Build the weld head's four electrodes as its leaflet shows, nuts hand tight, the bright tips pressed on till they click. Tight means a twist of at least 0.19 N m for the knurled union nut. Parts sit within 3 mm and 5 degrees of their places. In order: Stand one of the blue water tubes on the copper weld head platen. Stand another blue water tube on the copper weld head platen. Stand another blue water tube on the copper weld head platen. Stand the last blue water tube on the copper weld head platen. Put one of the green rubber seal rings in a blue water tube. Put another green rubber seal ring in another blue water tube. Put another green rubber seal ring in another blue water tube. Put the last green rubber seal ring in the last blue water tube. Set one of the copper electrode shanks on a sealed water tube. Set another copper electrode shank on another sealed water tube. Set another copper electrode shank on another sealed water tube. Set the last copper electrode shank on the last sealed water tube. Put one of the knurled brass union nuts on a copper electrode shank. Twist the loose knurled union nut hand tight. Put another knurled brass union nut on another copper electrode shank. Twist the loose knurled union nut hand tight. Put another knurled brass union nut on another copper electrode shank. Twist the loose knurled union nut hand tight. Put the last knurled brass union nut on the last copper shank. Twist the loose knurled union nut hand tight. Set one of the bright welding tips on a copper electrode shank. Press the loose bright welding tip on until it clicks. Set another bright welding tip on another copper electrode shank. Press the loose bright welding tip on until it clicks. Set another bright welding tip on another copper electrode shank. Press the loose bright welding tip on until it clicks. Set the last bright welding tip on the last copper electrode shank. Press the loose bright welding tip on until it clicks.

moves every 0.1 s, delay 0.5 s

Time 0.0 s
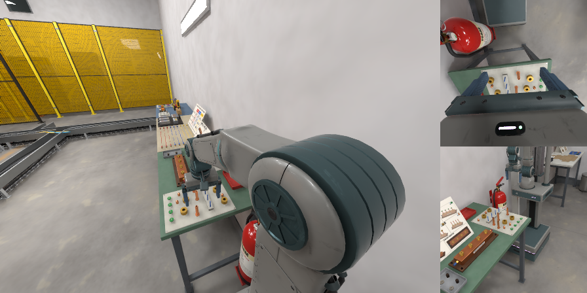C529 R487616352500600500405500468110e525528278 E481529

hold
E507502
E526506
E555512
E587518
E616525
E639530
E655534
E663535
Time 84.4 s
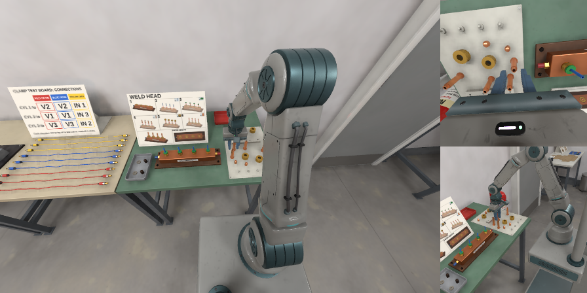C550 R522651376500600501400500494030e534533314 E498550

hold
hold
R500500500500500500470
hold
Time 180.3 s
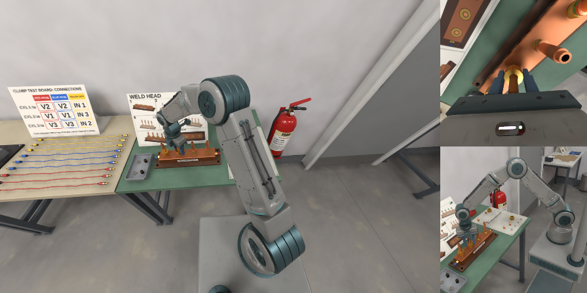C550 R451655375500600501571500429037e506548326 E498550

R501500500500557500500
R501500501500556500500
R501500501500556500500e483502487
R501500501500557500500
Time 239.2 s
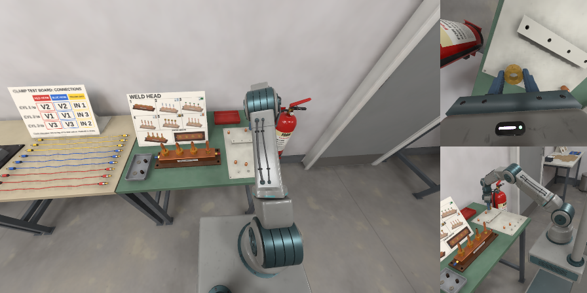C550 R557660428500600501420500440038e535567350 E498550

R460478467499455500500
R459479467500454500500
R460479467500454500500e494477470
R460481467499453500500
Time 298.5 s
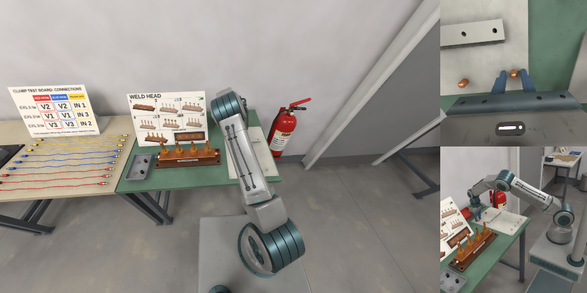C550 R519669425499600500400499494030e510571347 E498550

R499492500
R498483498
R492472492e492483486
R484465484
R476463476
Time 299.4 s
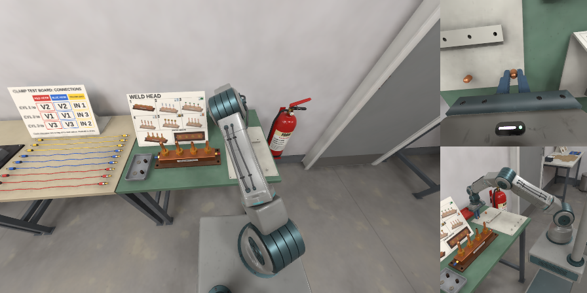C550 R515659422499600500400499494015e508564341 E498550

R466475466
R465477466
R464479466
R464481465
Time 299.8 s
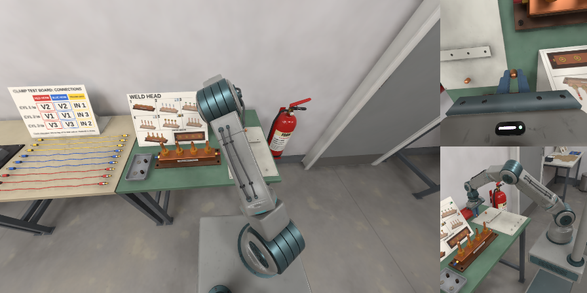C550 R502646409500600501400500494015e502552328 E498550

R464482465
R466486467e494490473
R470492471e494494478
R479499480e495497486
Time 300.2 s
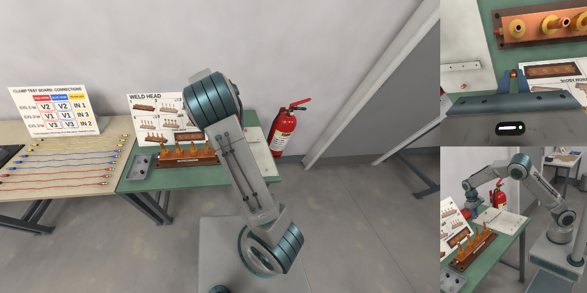C550 R489637396500600501400500494015e500545317 E498550

R489503489
R496503496
hold
R500500500
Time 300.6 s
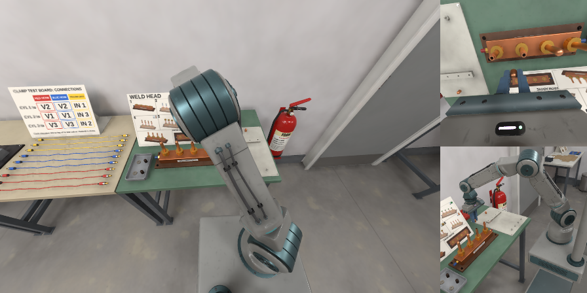C550 R472630381500600501400500494015e497538303 E498550

hold
R500501500
R500506496
R500511493
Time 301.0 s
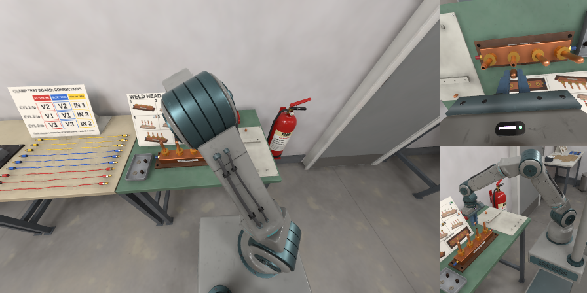C550 R469631378500600500400500494015e496538301 E498550

R500511495
R500508499
R501507500
R501506500
R500506500
R500507500
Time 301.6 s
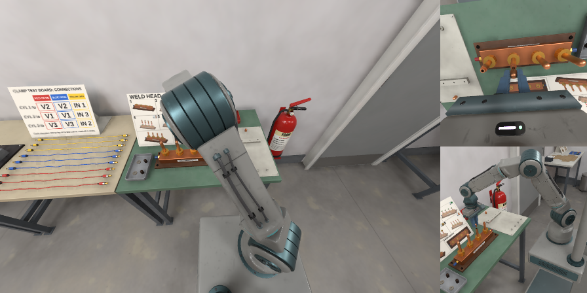C550 R469634376500600500400500494015e495538301 E498550

hold
R500505500500500500500
R500505500
hold
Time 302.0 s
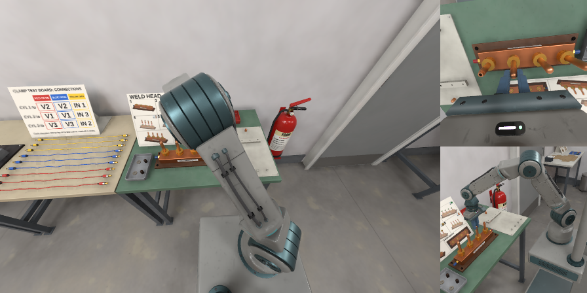C550 R469636376500600500400500494015e495539301 E498550

hold
R500502500
R500500500500500500515
hold
hold
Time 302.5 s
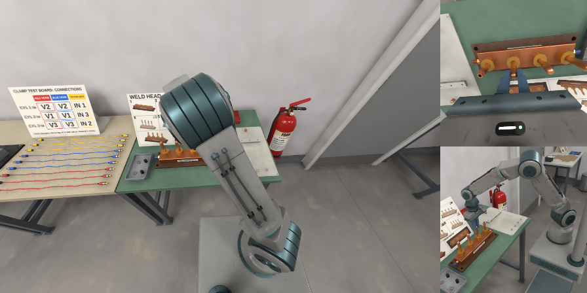C550 R469637376499600501400499494015e495539302 E498550

hold
R500498500
R500489500
R500481500
R500485499
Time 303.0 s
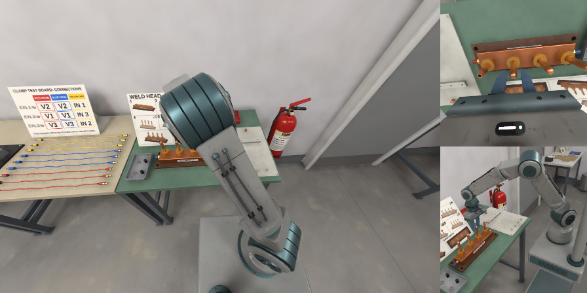C550 R469637376499600501400499494030e495539301 E498550

hold
hold
R501500500500500500470
R501500500
hold
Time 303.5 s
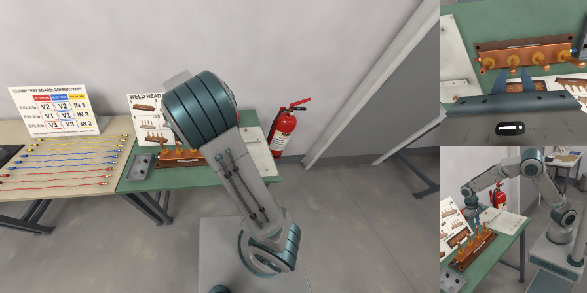C550 R469632376499600501400499494030e496538300 E498550

hold
R500501500
R500503500
R500506500
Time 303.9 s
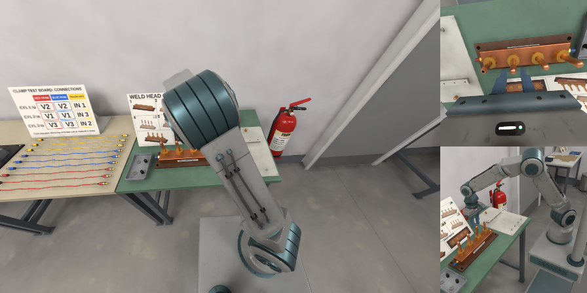C550 R469632376499600501400499494013e497537300 E498550

R500508500
R500509500
R500511500
R500514500
hold
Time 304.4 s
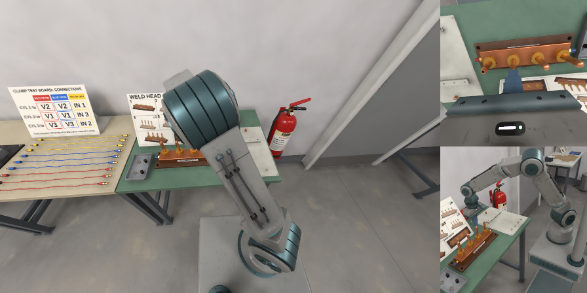C550 R469632376499600501400499494000e496537300 E498550

hold
hold
R500503500
R500496500499500499530
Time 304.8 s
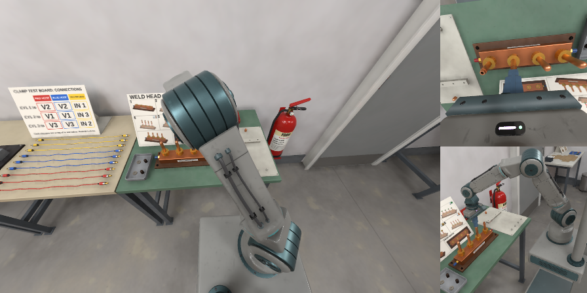C550 R469634376499600501400499494000e496538301 E498550

R499495500
hold
hold
R500501500
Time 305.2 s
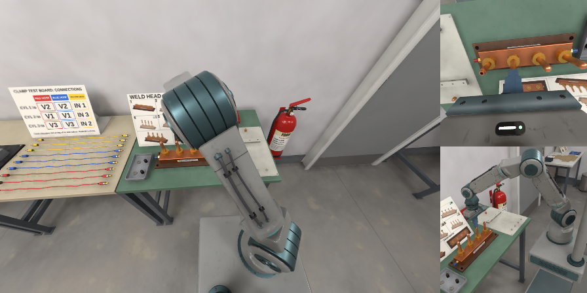C550 R469634376499600501400499494000e496538301 E498550

R501508500
R501515500
R500514500
R500507500
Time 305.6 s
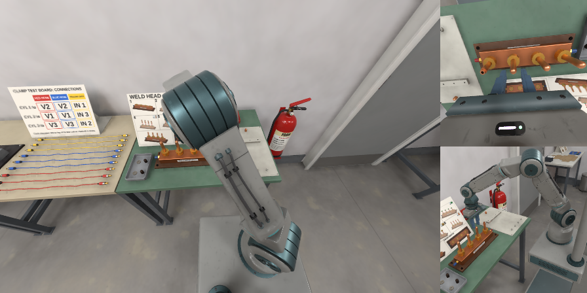C550 R469633376500600501400500494030e496538300 E498550

hold
hold
R500500501500500501470
R500500500
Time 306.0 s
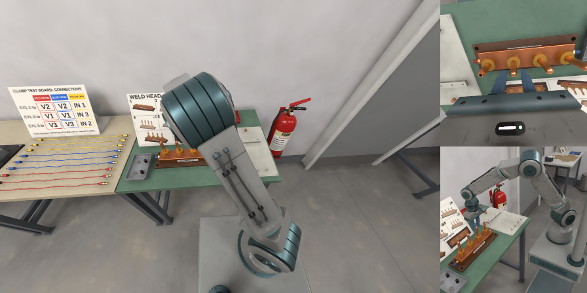C550 R469638376500600500400500494030e495539301 E498550

R500500500500500500500
hold
hold
hold
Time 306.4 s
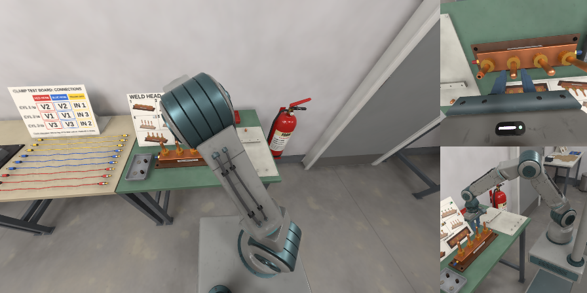C550 R469638376500600500400500494030e495539302 E498550

R500499500
R500497500
hold
hold
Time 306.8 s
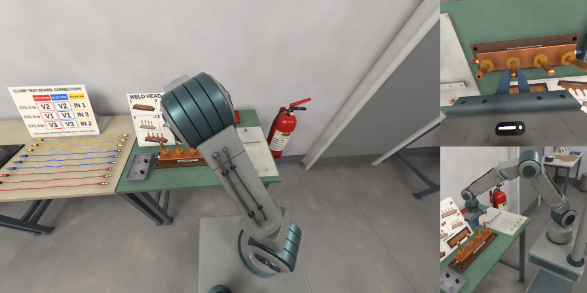C550 R469638376500600500400500494015e495539302 E498550

R500497500500500500515
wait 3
R501496500
R501488499e501497495
R504482503
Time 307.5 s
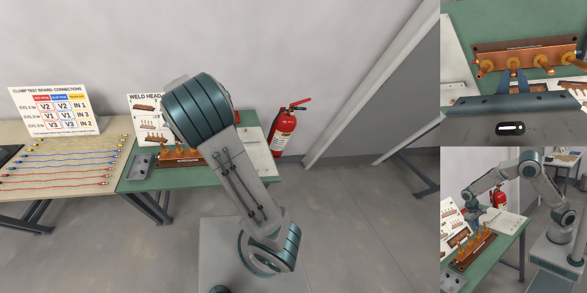C550 R469638376500600500400500494029e495539302 E498550

R511483508
R524490517
R536499525
R543507530
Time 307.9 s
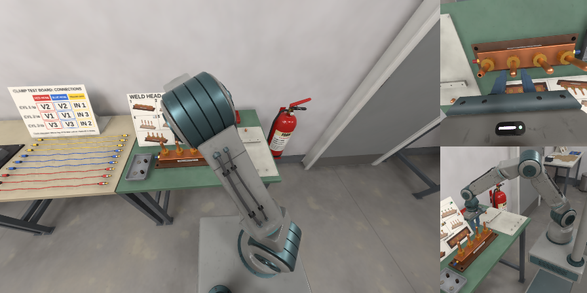C550 R469636376500600500400500494030e495539302 E498550

R545511531
R545513531
R544514531e507513527
R544516532e507515529
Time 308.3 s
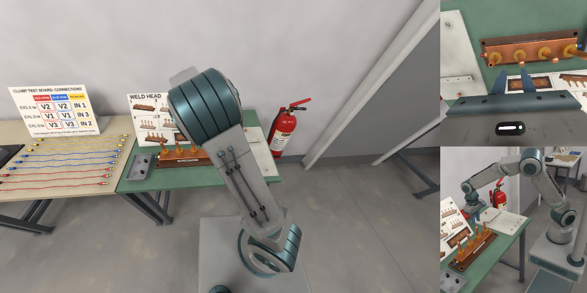C550 R476630381500600500400500494030e498537302 E498550

R544517531e510516530
R544517531
R543517530
R543518530
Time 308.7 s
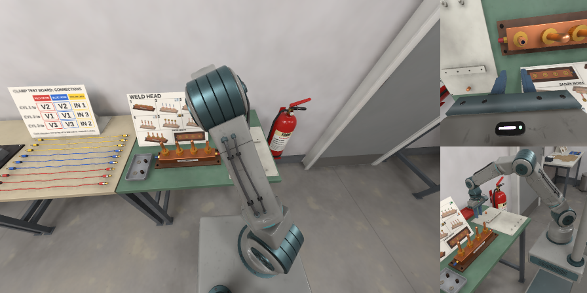C550 R498636396500600500400500494030e503542315 E498550

R543519530
R543521530
R542522530
R540523528
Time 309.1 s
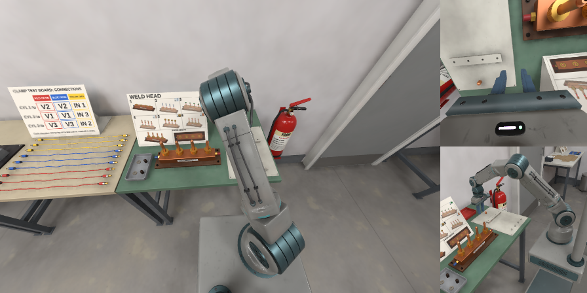C550 R516643409500600500400500494030e508549329 E498550

R535523525
R527521519
R516516511e507518512
R507510505
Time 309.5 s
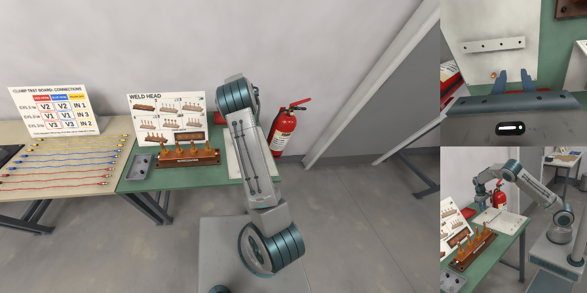C550 R535652422500600500400500494030e517560342 E498550

R502504502
hold
hold
hold
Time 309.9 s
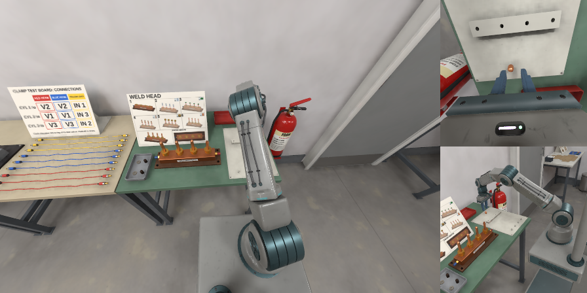C550 R546660429500600500400500494030e524569349 E498550

R500507499
R500514499
R500518500
R500515500
R500510500
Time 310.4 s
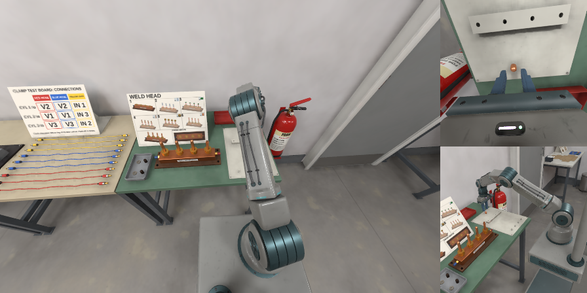C550 R547662430500600501400500494030e525571351 E498550

R500505500
R500502500
hold
hold
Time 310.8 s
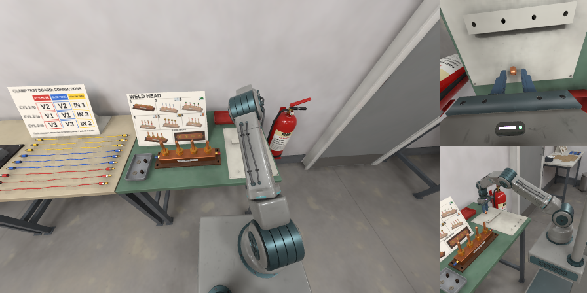C550 R547666430500600500400500494030e524573352 E498550

R500499500500500500470
hold
hold
hold
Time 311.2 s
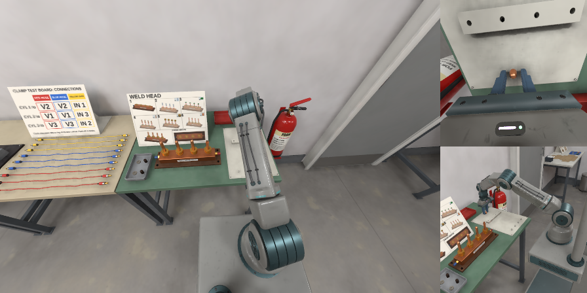C550 R547669430500600501400500494030e524575353 E498550

R500499500
R500493499
R498486498
R490479491
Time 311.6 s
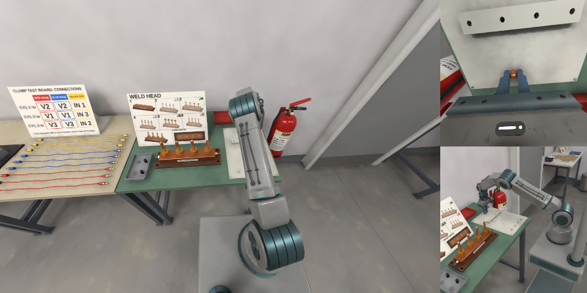C550 R547669430500600500400500494015e525574353 E498550

R481474483
R472471476
R468472472
R466473471
R465474470
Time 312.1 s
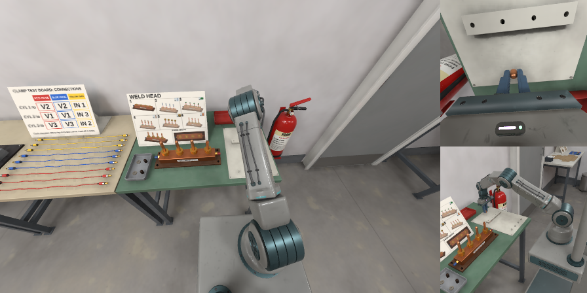C550 R546665429500600501400500494015e524573352 E498550

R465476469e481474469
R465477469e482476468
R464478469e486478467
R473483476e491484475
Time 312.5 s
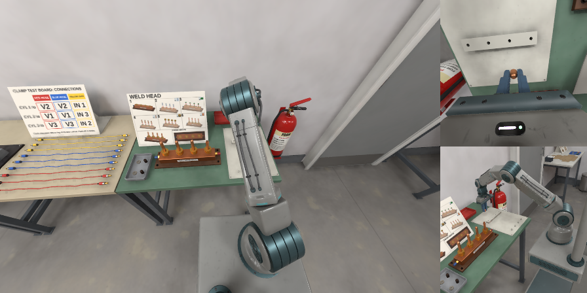C550 R532652418500600501400500494015e516557339 E498550

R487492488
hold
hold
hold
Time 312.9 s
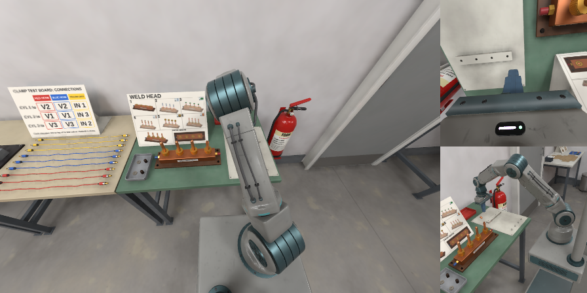C550 R517643404500600501400500494000e508546325 E498550

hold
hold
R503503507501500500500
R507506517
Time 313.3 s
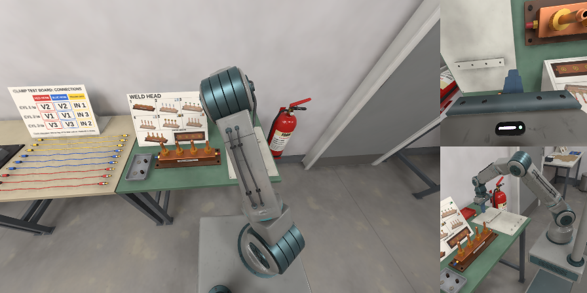C550 R514641401500600500400500494000e507544322 E498550

R513512532502500500500
R517516543503500500540
R519519548504500501500
R519520550504500501500
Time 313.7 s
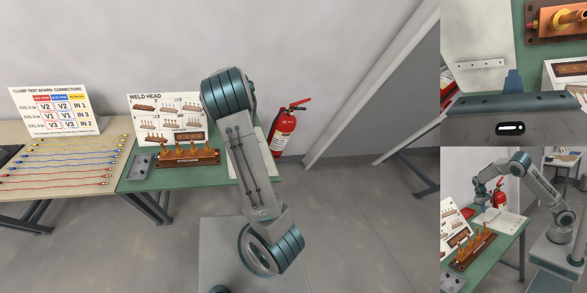C550 R514641402500600501400500494000e507544322 E498550

R520522550504500500500
R519523549505500500500
R517523544505500501500
R515522538504500501500
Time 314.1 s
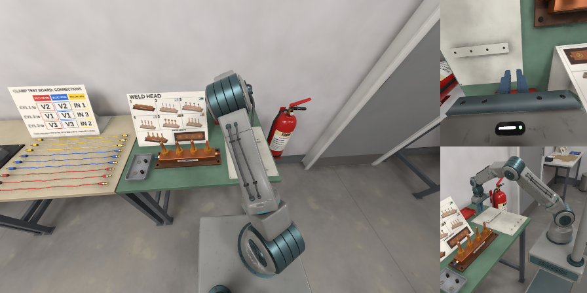C550 R520646416500600504400500494027e509552331 E498550

R510519526
R506514515502500500500
R502507506
hold
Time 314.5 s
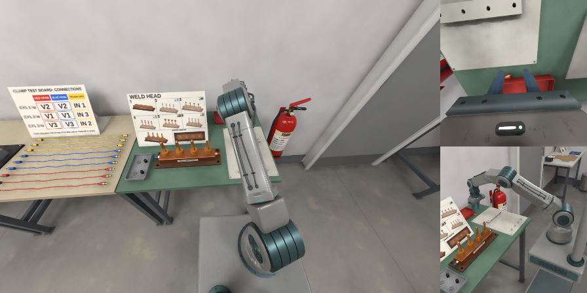C550 R528655437500600509400500494040e515568347 E498550

R500500500
hold
R500501500
R500507501500499500500
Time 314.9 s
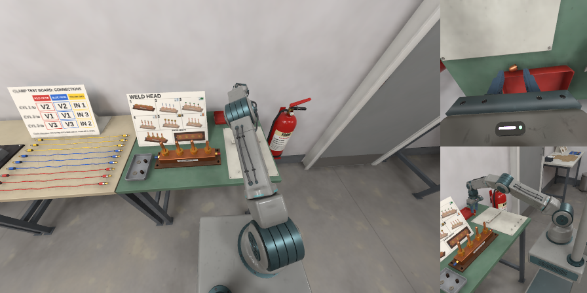C550 R532663446499599512400500494040e521581355 E498550

R500514502500498500500e498510503
R500517502
R499516502
R500511502
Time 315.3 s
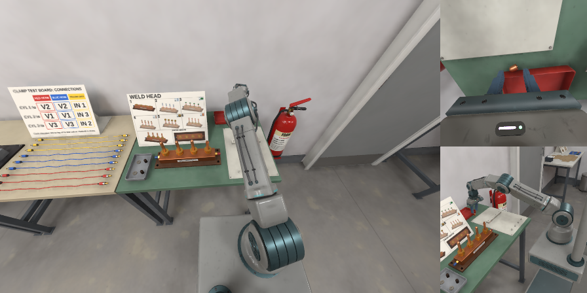C550 R532663447499599513400500494040e521581355 E498550

R500508501
R500505500
hold
hold
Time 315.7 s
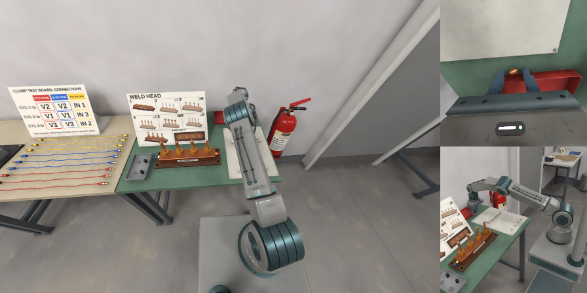C550 R532668447499599513400500492040e521584356 E498550

R500500500500500500460
hold
hold
hold
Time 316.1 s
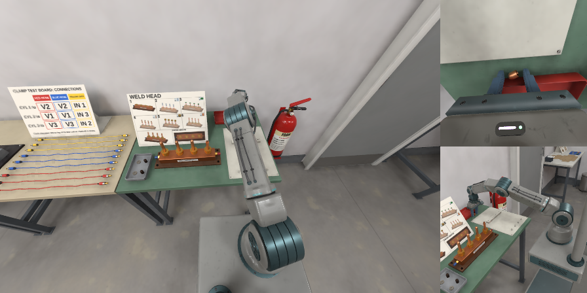C550 R532672448499599513400500492040e521586357 E498550

hold
R500496498
R500492497
R500486497
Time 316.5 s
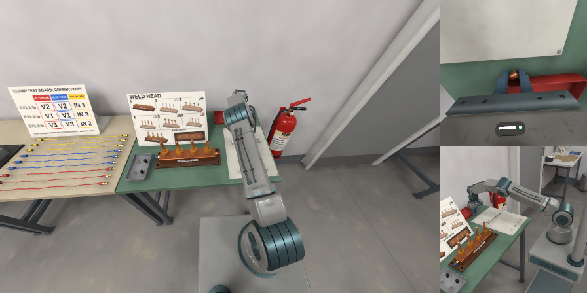C550 R531672448499599513400500492022e521587357 E498550

R501484495
R504484482
R506486468
R507489455
R508492449
R509495446e494460471
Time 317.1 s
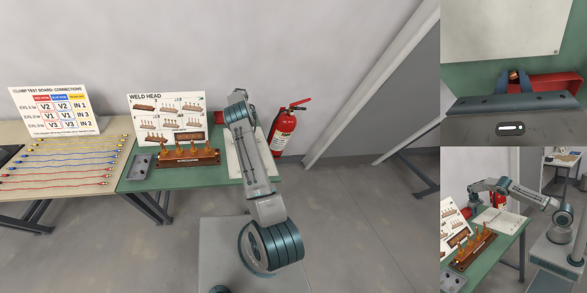C550 R531668447499599513400500492022e521584356 E498550

R509497446
R508500447
R509501447
R509503447
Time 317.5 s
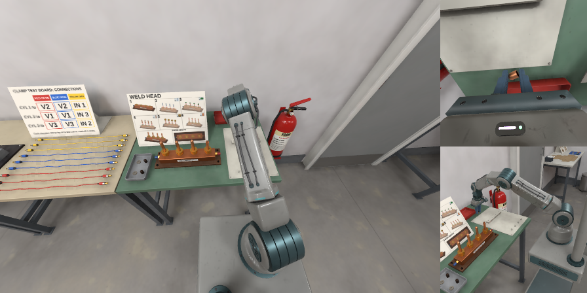C550 R534663432499599513400500492022e518564345 E498550

R509505448
R508507452
R507509459
R504510473
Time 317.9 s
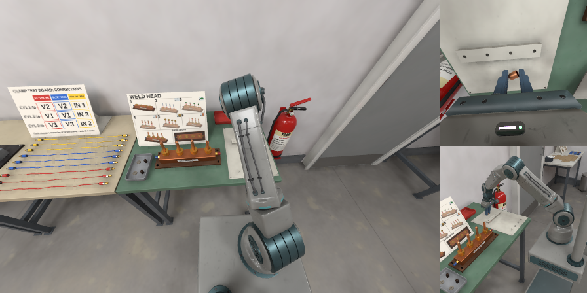C550 R537662412499599513400500492022e518552336 E498550

R502509486
R501506494
hold
hold
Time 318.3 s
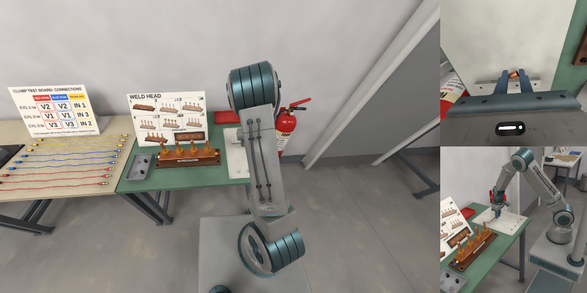C550 R541664388499599513400500492022e522541324 E498550

hold
hold
R500504501
R500508500e497505506
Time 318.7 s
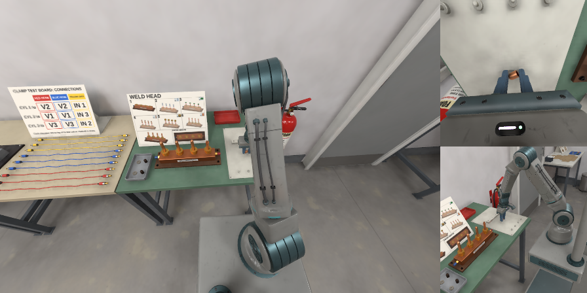C550 R542668382499599513400500492022e524540324 E498550

R500508500
R500504500500500500514
R501502500
hold
hold
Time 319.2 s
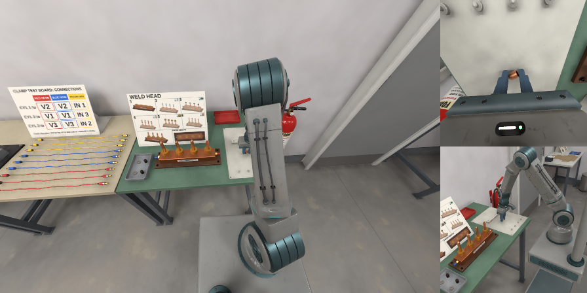C550 R542669382499599513400500492022e523541325 E498550

R500498500
R500491500
R500485500
R500483499497503500500
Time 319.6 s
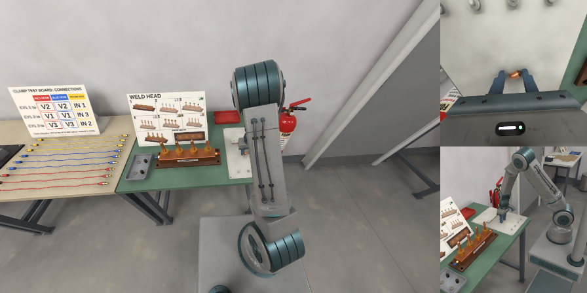C550 R542671382499599513400500492036e523542326 E498550

R501485499494507499500
R501491499491511500500
R502496499490513500494
R502498499489514501500
